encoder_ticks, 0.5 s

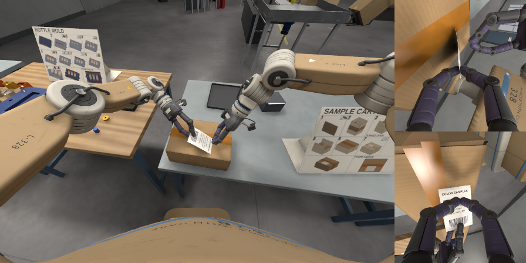R joints 96 23 -101 90 -58 23 -4, 393 -70 156, -16 46 -88, -95 18 26, 0, tips 0 -7 145, 0 6 146. L joints 86 2 -132 35 6 88 -104, 413 21 167, -58 -65 -50, -18 -50 85, 0, tips 0 6 145, 0 -6 145. Torso joints 488. Base. Head 0 52. Camera 99 0 590, 61 0 -79, 0 -100 0
3142,2309,896,3071,1392,2306,2007,0,0,-7,145,0,6,146,3021,2067,549,2443,2116,3049,870,0,0,6,145,0,-6,145,488,0,0,2048,2047,2640

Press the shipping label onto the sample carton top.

3098,2258,881,3017,1421,2278,1994,0,0,-4,144,0,3,145,2994,2037,500,2375,2111,3067,865,0,0,-3,141,0,7,139,488,0,0,2048,2045,2641
